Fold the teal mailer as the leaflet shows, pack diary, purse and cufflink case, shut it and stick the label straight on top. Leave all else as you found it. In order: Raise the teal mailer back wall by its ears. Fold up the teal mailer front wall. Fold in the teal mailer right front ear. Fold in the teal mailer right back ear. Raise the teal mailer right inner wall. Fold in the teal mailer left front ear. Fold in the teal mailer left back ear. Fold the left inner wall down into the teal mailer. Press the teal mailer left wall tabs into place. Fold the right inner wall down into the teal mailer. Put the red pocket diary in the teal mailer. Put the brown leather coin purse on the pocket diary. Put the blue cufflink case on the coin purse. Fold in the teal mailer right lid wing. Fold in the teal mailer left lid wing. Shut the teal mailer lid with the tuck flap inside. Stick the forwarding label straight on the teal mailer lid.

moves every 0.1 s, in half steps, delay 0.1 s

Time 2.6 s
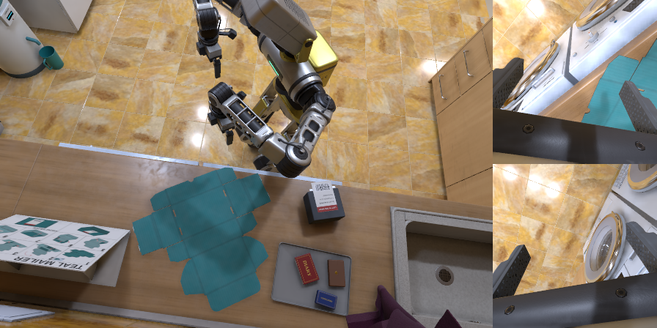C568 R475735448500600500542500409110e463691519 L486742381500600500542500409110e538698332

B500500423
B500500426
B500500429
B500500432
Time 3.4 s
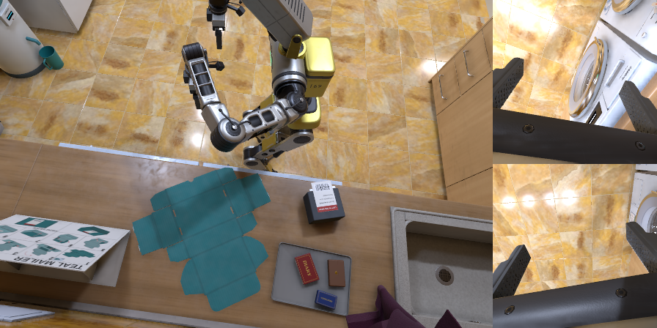C568 R483735484500600500501500400110e501691553 L464742418500600500500500400110e492698352

B500500459
B500500465
B500500470
B500500477
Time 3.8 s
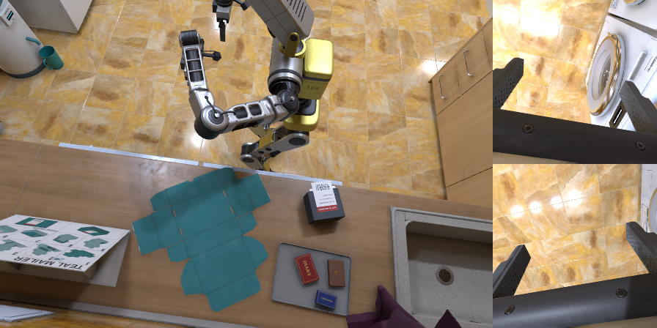C568 R487735493500600500488500401110e515691559 L461742431500600500488500401110e480697362

L500500497 B500500484
R500500497 B500500491
B502500496
B510500500
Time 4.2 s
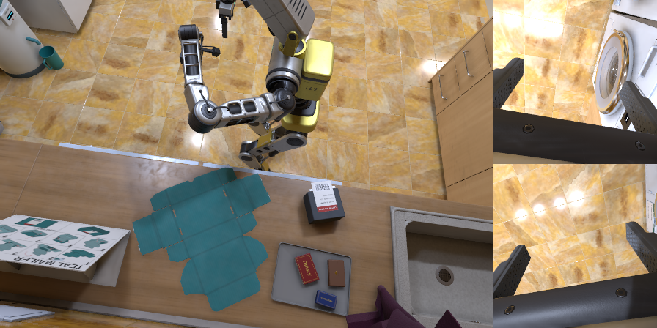C568 R490735497500600500482500402110e521691561 L460742436500600500482500402110e475698366

B523500501
B537500501
B548500501
B556500501
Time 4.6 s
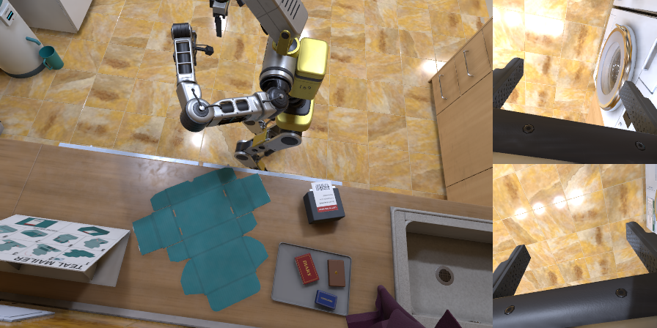C568 R481734498500600500483500402110e512691563 L452742437500600500482500402110e467698367

B560500501
B560500501
B556500502
B547500501
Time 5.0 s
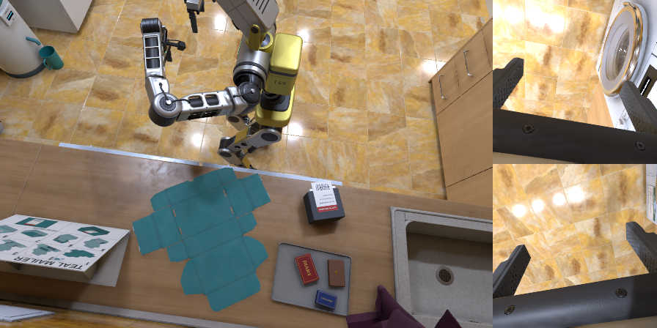C568 R456735503500600500483500401110e486691567 L426742441500600500483500401110e442698371

B536500501
B523500501
B510500501
B501500503
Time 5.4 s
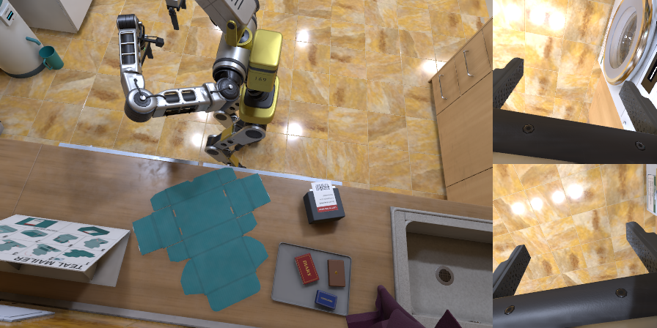C568 R439735505501600500483500401110e469691570 L410742444500600500483500401110e426698374

B498500509
B499500516
B500500523
B501500529
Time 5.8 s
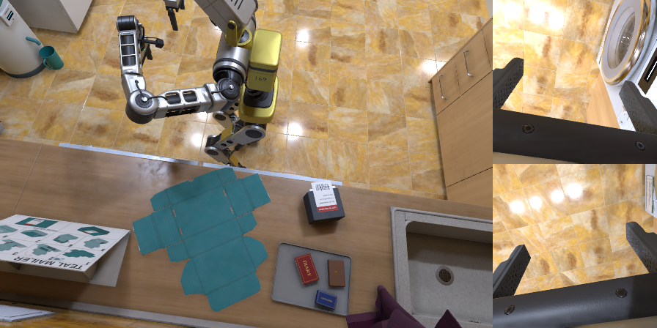C568 R438735503500600500486500401110e467691569 L411742441500600500486500401110e428698372

L501500498 B501500536
R498500499 B501500542
B500500548
B500500553
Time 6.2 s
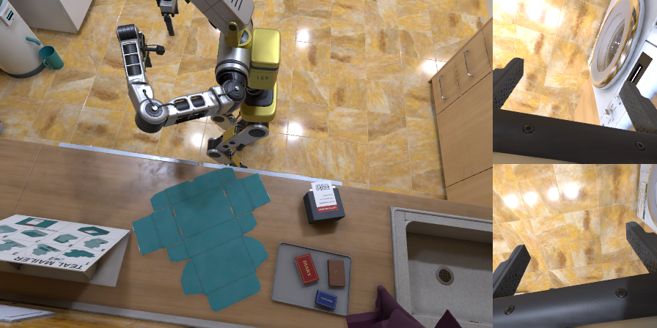C568 R433735496500600500496500400110e455691564 L413742431500600500496500400110e437698364

B500500558
B500500563
L500500497 B500500568
B500500572
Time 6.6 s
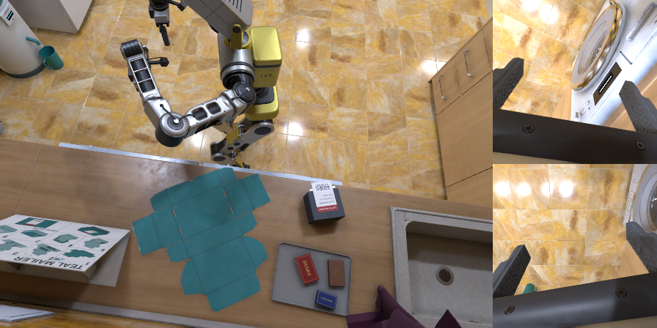C568 R428735482500600500514500401110e437691552 L419742414500600500513500401110e455698352

B500500575
B500500578
B500500580
R501500498 B500500582
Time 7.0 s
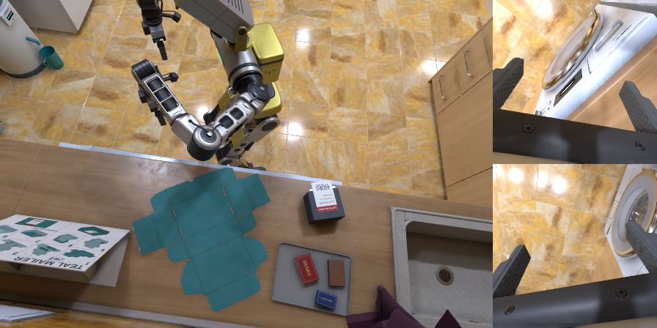C568 R425735463500600500535500406110e418691534 L431742395500600500535500406110e480698342

B500500584
B500500585
B500500585
B500500584
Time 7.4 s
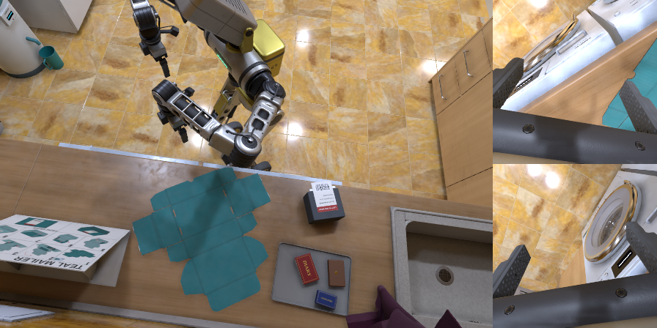C568 R426735441500600500558500418110e402691508 L449742377500600500558500418110e510698339

B500500584
B500500583
B500500581
B500500578
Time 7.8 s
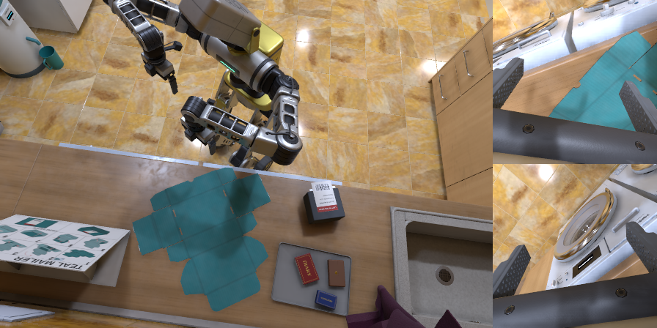C568 R433735420500600500577500436110e393691479 L472742364500600500576500436110e540698342

B500500575
B500500572
B500500569
B500500564
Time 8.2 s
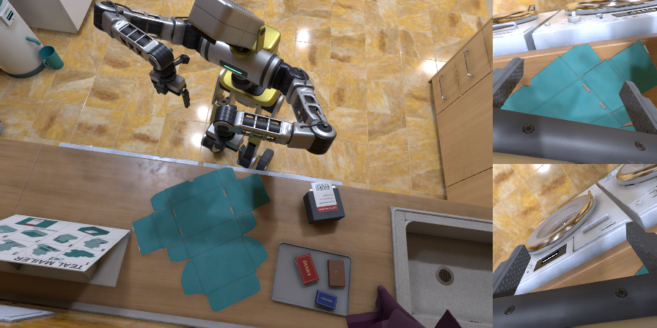C568 R444735404500600500589500455110e391691452 L494742358500600500589500455110e565698352

B500500559
L499500502 B500500554
B500500549
B500500543
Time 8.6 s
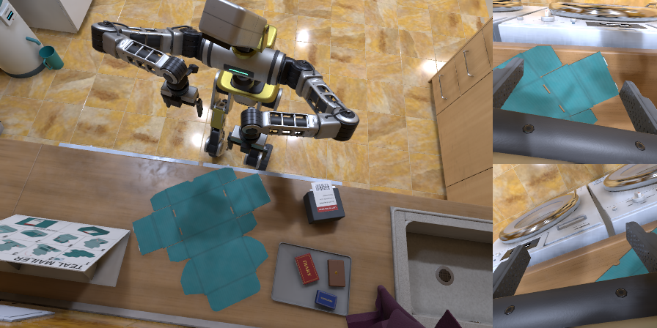C568 R455735393500600500596500472110e394691430 L513742357500600500596500472110e584698364

R499500502 B500500537
B500500531
L498500499 B500500525
B500500518
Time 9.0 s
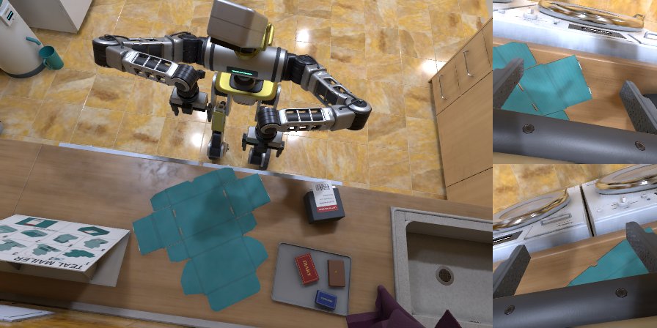C568 R462735387500600500599500483110e398691417 L524742358500600500599500483110e594698373

R497500500 L497500500 B500500511
hold
hold
hold
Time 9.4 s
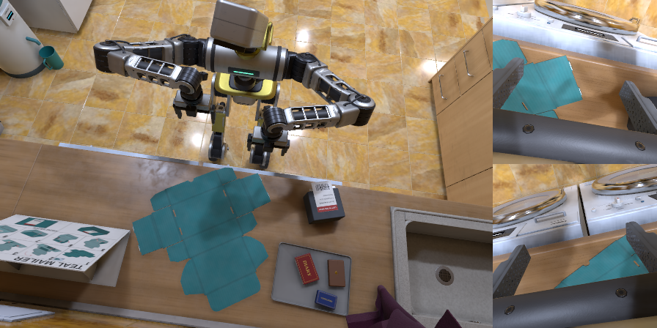C568 R465735385500600500599500487110e399691413 L528742358500600500599500487110e597698376

hold
R491508474500528497460 L497506492500472503460
R480516446499556492460 L493512484501444508460
R475522434499568489460 L491516479502434510460
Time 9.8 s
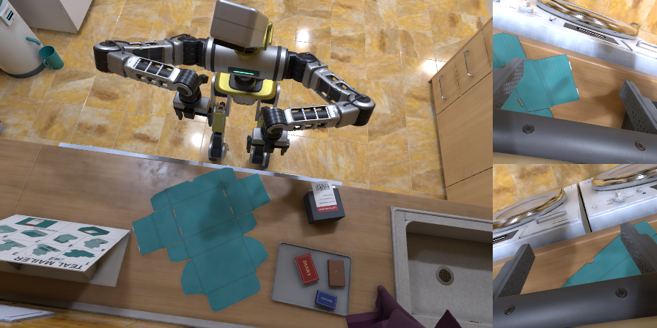C568 R463736382501600500596499473084e399692413 L527743357498600500600502501096e597698376

R476520432498568490475e493510502 L493516481502432510465
R478520434497566492500e497506500 L493516481501432508500
R476520435498566490500e497510497 L493516481501434508500
R475520434499566492500e500510494 L491514479501434511500
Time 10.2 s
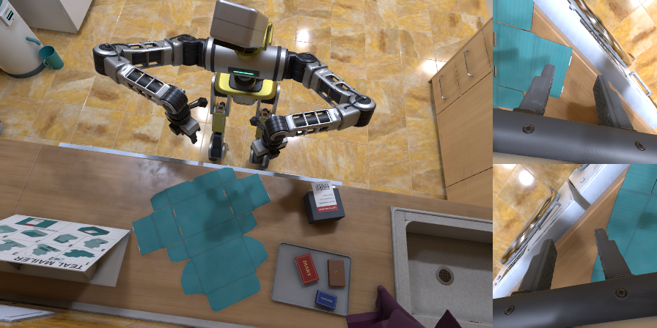C568 R458740367508600496571492430045e397694413 L525746353492600498587508549046e598699376

R473520433499566492500e502506491 L493514478501432511500
R476520432498566490500 L495516478501432508500
R475520431497568492500 L493516478501434508500
R472520431497568492500 L491516479501434508500e499496502
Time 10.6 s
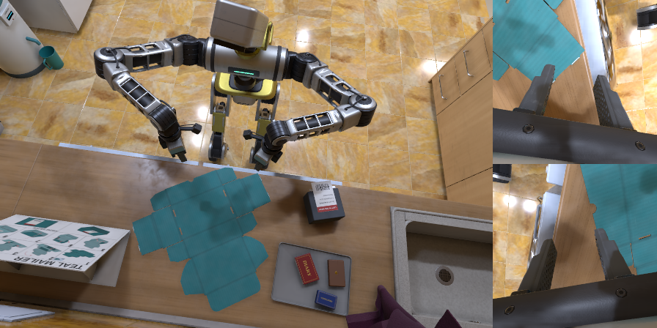C568 R452745353512599491527488404045e397696411 L524749348486599493551513585046e599699377

R475520431498564490500 L493514478499434510500e497492503
R476520435496552486500 L494514476494434513500e505498504
R478518436493542484500 L494514476490436518500e510498506
R479516438491534482500 L495512478487436518500
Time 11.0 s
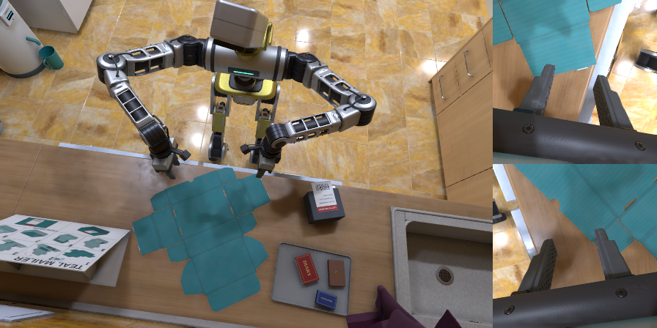C568 R447749338515597483483486403045e399699408 L522753343483597484504517598046e599699377

R481516439490530481500 L494510476484436518500
R481516439490530481500 L494512476484436518500
R478516439490530481500 L497512476483436520500
R479514438490530481500 L497510476482436518500
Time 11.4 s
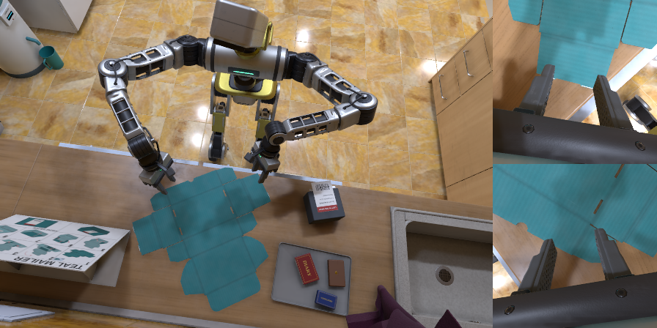C568 R442753325523593472458484411045e399703406 L521755338482592465456525586046e600698378

R478516436490530481500 L497510476484436518500
R478516436490530481500 L498512477484436518500
R478516436490530481500e511516483 L500512479484436518500e466496484
R478516436490530481500 L501512477484436518500e462496483
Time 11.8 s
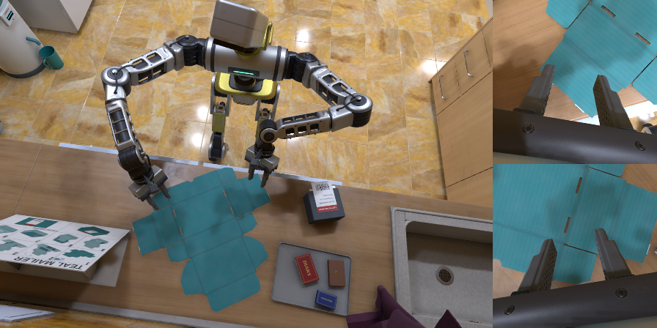C568 R437756311528587460437486424045e400708402 L520758333491584447418525552046e596698376

R475516437490530481500 L501512477483436520500e456502481
R475516437490530481500 L501512480483436520500
R476514435490530481500 L501512480483436517500
R476516435491530482500 L501512480483436517500
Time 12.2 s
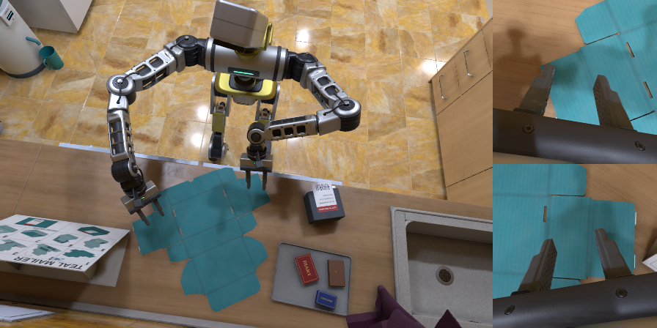C568 R432760297530580448420492441045e404713398 L521760328508577437401515506046e587698372

R477516438491528482500 L501512483484440518500
R479512451492524485500 L502510486487450515500
R486508464493518489500 L502506491491464511500
R493504481 L500502497495480506500
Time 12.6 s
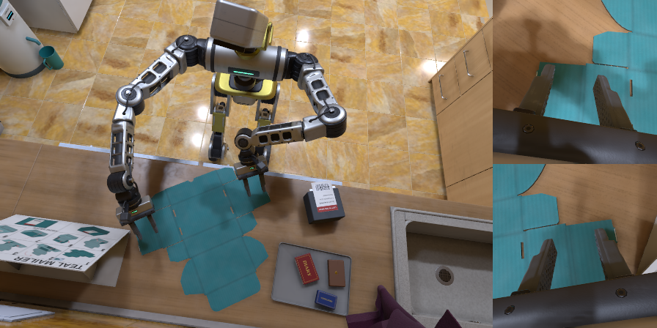C568 R427763285528573438409499458045e410719392 L521763325525572436406502465046e576702368

hold
hold
hold
R500524497 L501526498e494506498
R503548497 L503550497
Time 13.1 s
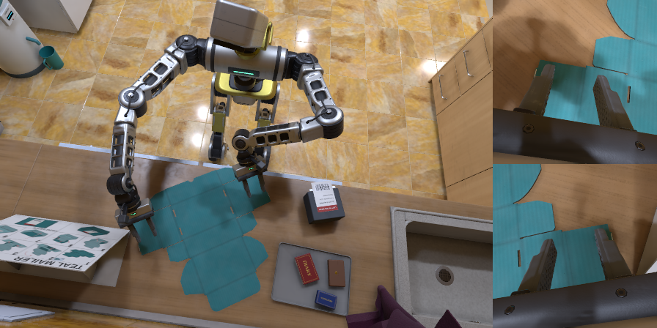C568 R427763284528572437408500460045e412720391 L521763325528572436408500460046e574703367

R504562495 L503560497
R504556495 L501554498
R503538497 L500540500
R498522499 L500522500
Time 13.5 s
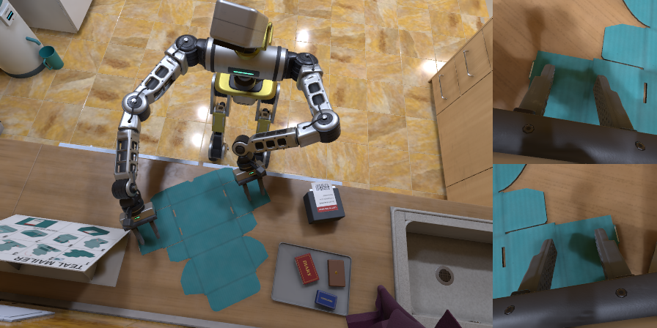C568 R428774283528572437409500460045e414726389 L521774324528572436408500460046e573708366

R500514500 L500512500
R500510503 L503512500
R497508519500508500500 L508510497500506500500
R496508539500516500500 L516510490503514500500
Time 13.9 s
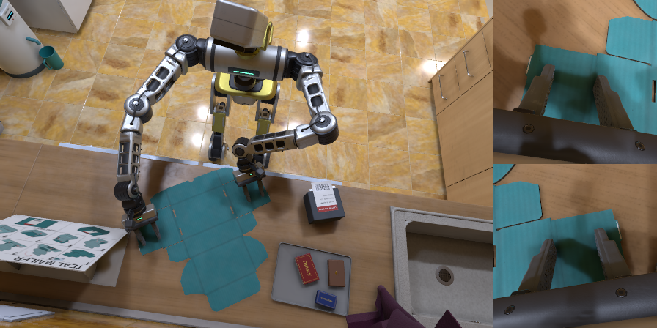C568 R427777283528572436408500460045e414728389 L521777324528571436408499460046e572710365

R496508551502518501500 L520510486503518500500
R496508554503518500500 L521510484503520500500
R497508553503518500500e467450532 L521510484500520500500
R499508554503518500500e475448529 L520510486500518500500
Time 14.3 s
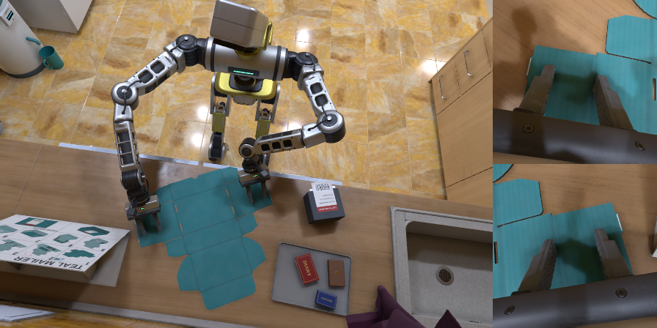C568 R427777292520571433404500472045e403721398 L524777322520572433404500471045e579709366

R499508554503518500500e477460530 L520510486503518500500
R499510557504518501500e476476532 L519510484503518500500
R502510557504518501500e473496532 L516510485503518500500
R503510555503518500500e469508537 L513510485500518500500
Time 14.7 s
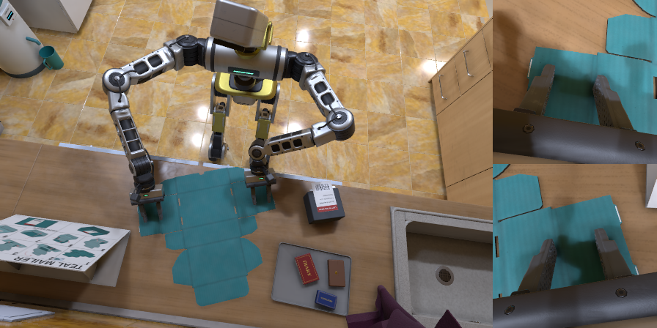C568 R426777303510571431401500485045e398712404 L527777319511572431401500485045e586708368

R503510555503518500500e473512532 L513510485500518500500
R503510555503518500500e478506529 L512510486501518498500
R506510555503518500500 L511510483503520500500
R507508556503520500500 L510510485502520501500
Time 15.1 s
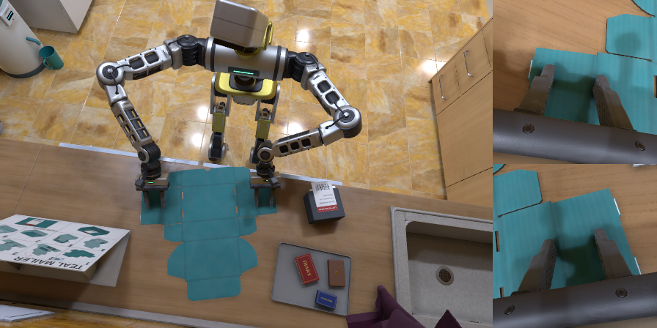C568 R427777315501571430400500498045e392713411 L529777317501571430400500498045e592708371

R507508556503520500500 L509510484500518500500e522496511
R509510555504518498500 L506510484501518498500
R510510556504518498500 L505510485503518500500
R510510556504520498500 L505510485503518500500
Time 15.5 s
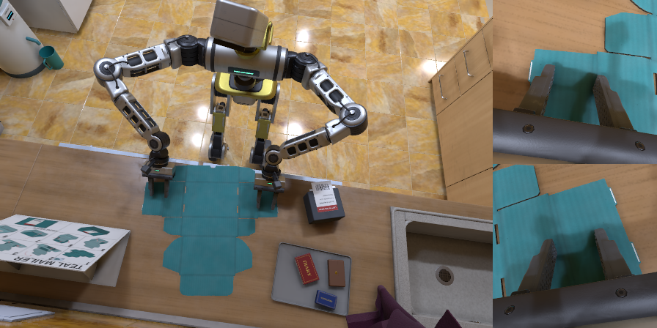C568 R429777326492571430401500512045e389715416 L530777314491571430401500512045e597708373

R511508554504520498500 L503510487503518500500
R513508553503518500500e499498502 L503510487500518500500
R512508544503516500500 L502510488500514500500
R508508533504512498500 L501510493501510498500
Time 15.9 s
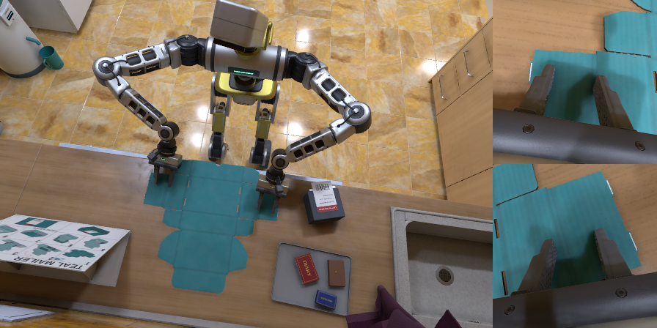C568 R432777337482571431403500525045e388715418 L530777312482571432403500526045e600708375

R503508518 L501510496503506500500
R501504508 L501506498
R501480498507500498500 L501486498
R502456491511498496500 L501464496503498500500
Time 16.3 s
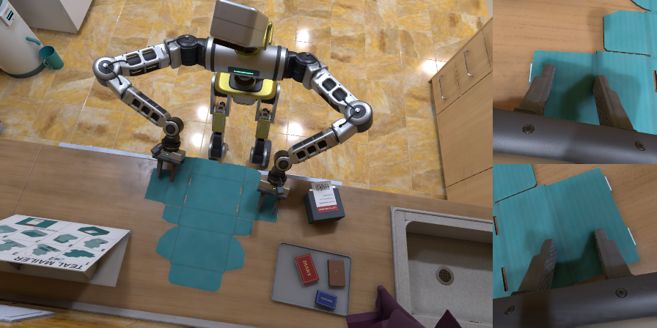C568 R433777342479571433405500530045e388715417 L530777311479572434405500530045e601708375

R503452471514492493500 L493456489513494500500
R505468451521488491500 L486468483524490500500e461462490
R507478433523488488500e528472464 L478476473527490499500e450470484
R510480427522488490500 L475480471524490500500e449484480
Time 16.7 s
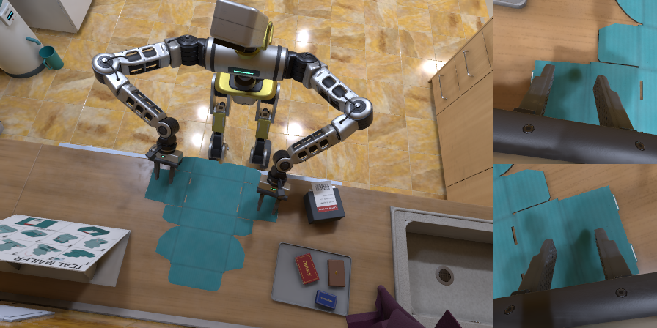C568 R433769336486579441403501525045e390710416 L529770309481578440404497526046e598702375

R510480427519488490500 L473480469523490501500
R510484427518488491500 L472484468523490501500
R508488426516490493500 L472486468521490500500
R507488427515492495500 L472486468518492500500
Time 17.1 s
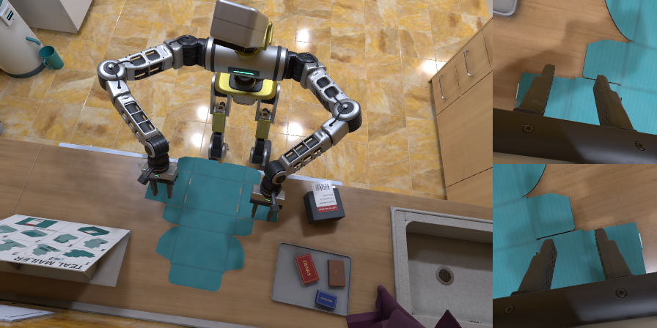C568 R435765320497588453402506517045e398707406 L523766302486587453402493518046e586700371

R507490440512494495500 L478488473514494502500
R505494457508494497500 L484492481510496501500
R501496477503496497500 L492494491
hold
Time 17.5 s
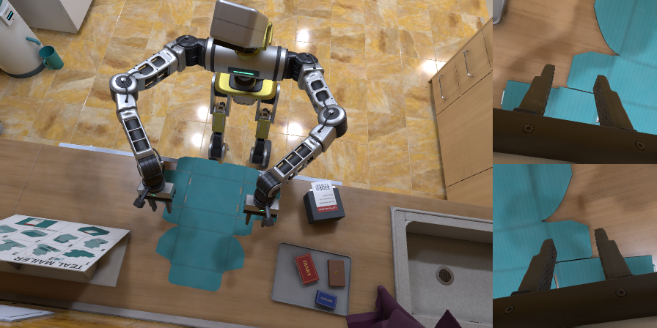C568 R437763307503592462401508512045e409709395 L518763296487592463401491512046e576703367

hold
hold
R499526504507502501500 L494526495508502499500
R496550507516504500500 L488550492515506497500
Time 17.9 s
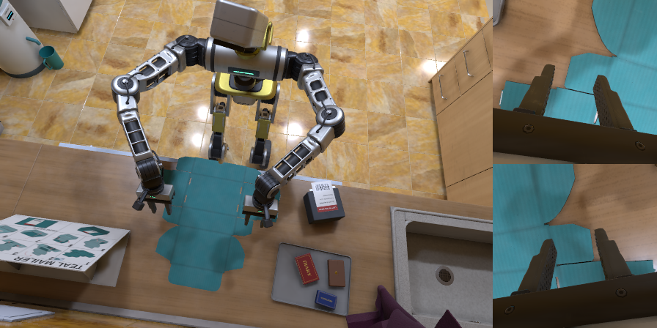C568 R437763306504592462401509512045e409709394 L518763296487592463401491512046e575703367

R496562507520506498500 L484562491518508497500
R501558508517506499500 L484556494517508496500
R506546505511502499500 L487544500
R507532501 L492532501503502500500
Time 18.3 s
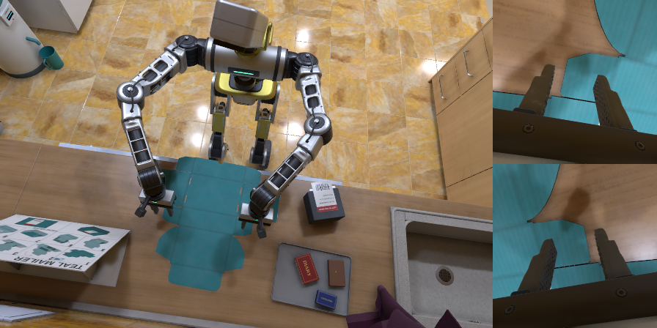C568 R437774308503596473402508516045e413714391 L515774295488596476402492516046e566712364

R510516498500500500500 L493516502
R510506498 L489506501
R511500499 L486502501
R513498498 L486500501
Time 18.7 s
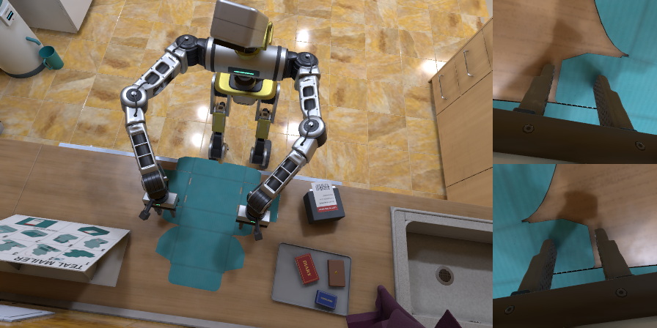C568 R438779308503597475402508516045e414716389 L513778295488597477402492517046e563715364

R510482498 L487484502
R507464498500500497500 L489464501500500503500
R515454497498500493500 L485452503502500507500
R521454497498500490500 L478454505502500510500
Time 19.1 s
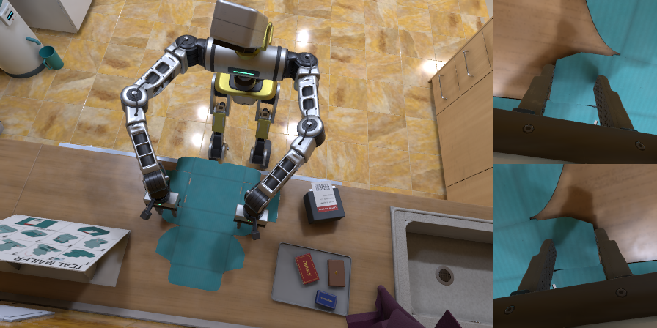C568 R440775307503597475402508517046e415715389 L512775295489597477402492517046e562713364

R529458496499500489500 L472460505501500511500
R529462496497500485500 L472464505503500515500
R506472500496500471500 L496474502505500531500
R478484505494500455500 L523482498506500545500
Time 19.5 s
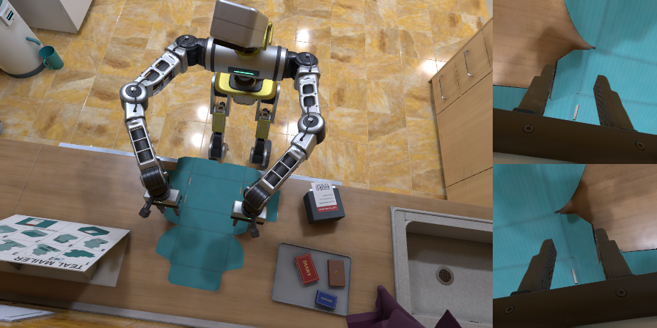C568 R444766307511596473403516517045e415712390 L507766296481596479403484516046e562710364

R464496506492500448500 L536494494508500552500
R466506506490500447500 L534506494509500555500
R470514501491500445500 L528516492509500555500
R475518495491500445500 L520518488509500555500
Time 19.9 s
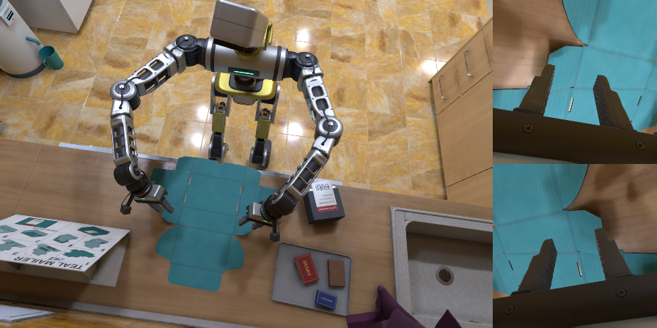C568 R439765308543584468414550515045e404720397 L513765295448584484415450514046e579717365

R483520489491500445500 L511518483509500555500
R493522484490500450500 L503520481508500549500
R514522486494500476500 L484522491503500524500
R533522492500500506500 L463522503500500494500
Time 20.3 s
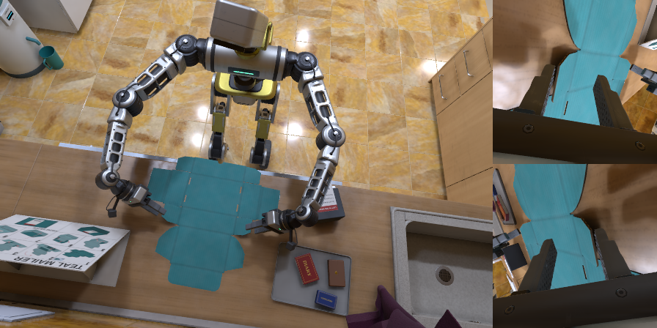C568 R435769306572558463441580510045e404733397 L516769292420559489440420510046e583732366

R541514495505500528500 L459516507495500472500
R536512494506500539500 L464512506494500461500
R529506493508500543500e517450483 L471508504492500457500
R522506495508500543500 L476504503492500457500
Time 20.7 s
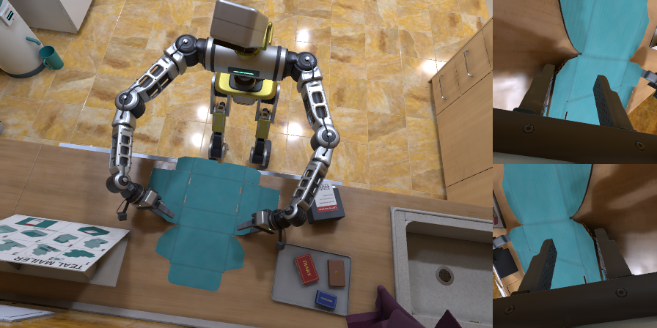C568 R443772304563569465429570512045e406730395 L508773293429570488429430512046e578729365

R515502497504500535500 L485502503493500465500
R508502499503500524500 L490502502495500475500
R503502500502500513500 L496502502499500486500
R503500500500500506500
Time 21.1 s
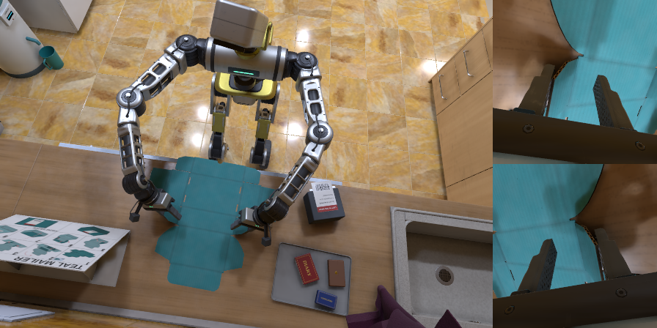C568 R446773303543585468414549514045e410722392 L504773294449585484414451515046e570722364

hold
hold
R498500499500500500460 L500498500500500500460
R497498500500500500460 L501498498500500500460
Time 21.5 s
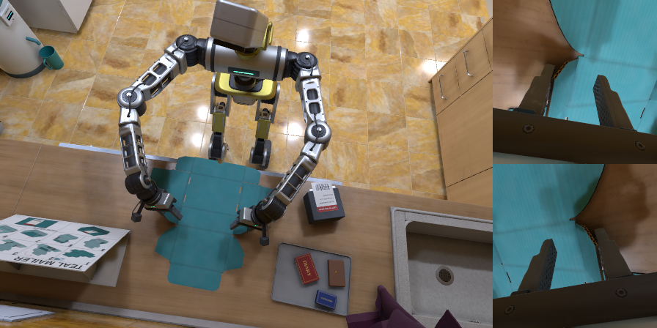C568 R446773303541586468413547514045e411722392 L504773294451586484413453515046e569721363

R499496502501500498460 L503498500500500500469
R500496500501500498488 L502498501
R500498500500500500500
L500500500
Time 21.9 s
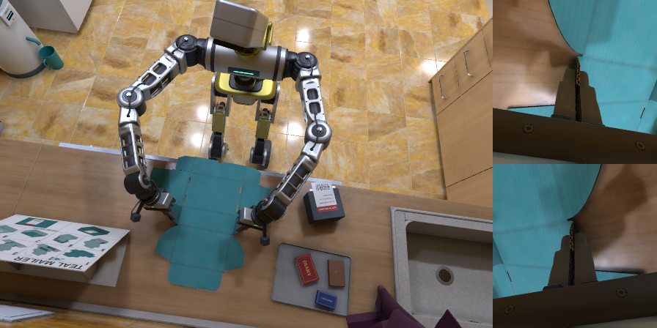C568 R446773303541586469413547515003e411721392 L505773294451586484413453515002e570721364

hold
hold
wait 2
R500498506481496492500 L502496507484502513500e553496506
R501492514463492484500 L505492515469506527500
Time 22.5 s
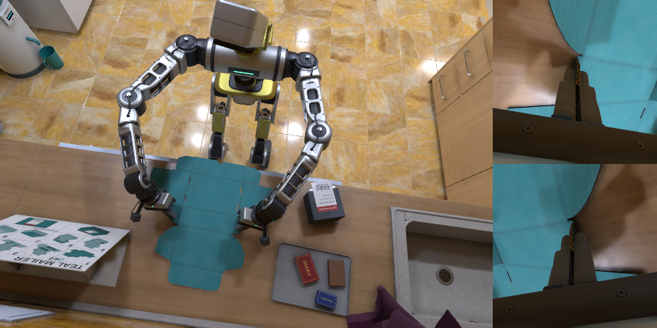C568 R446773303541586469413547515002e410721392 L505773294451586484413453515002e570721364

R505488528456484481500 L509490529464512533500
R507486535459476481500 L512490539466520531500
R507488541465464483500 L511492546471532525500
R506490542471452488500 L510494550476540519500
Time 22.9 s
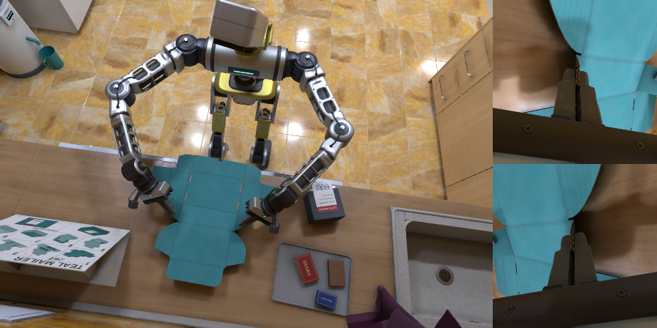C568 R446771308555567450420560493003e396728405 L507770298432567469426440532003e592724369

R507496541473446495500 L511496549477546512500
R509500539476444500500 L511498546476550506500
R507502538475446505500 L511502543473550504500
R504502532471448507500 L510504538470548501500
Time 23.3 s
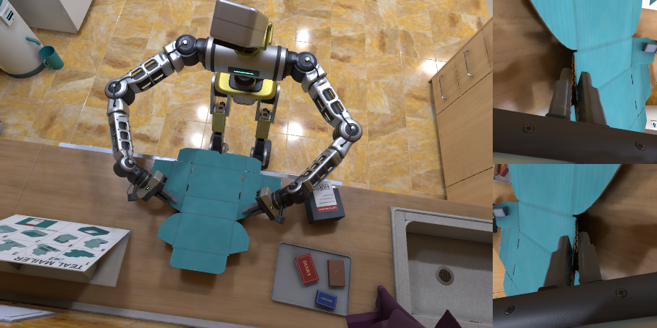C568 R447769316573554459432559456010e393735410 L510769308418554479446441560010e601734374

R501504527468448510500 L508506531466548497500
R499504520466450513500 L507508522464548496500
R497506516464452514500 L507508514463548494500
R498506512463454516500 L505506510461546493500
